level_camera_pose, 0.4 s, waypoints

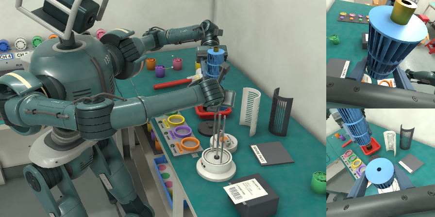R 165 558 973, 26 56 79, 95 1 -32, 57. L 171 563 1154, 3 54 -84, -100 0 -3, 56. Base. Camera 871, -1 52 86, 100 2 0
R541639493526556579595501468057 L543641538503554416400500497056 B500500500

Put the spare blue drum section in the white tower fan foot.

R544649502528556578594500466053 L543641538503554416400500497051
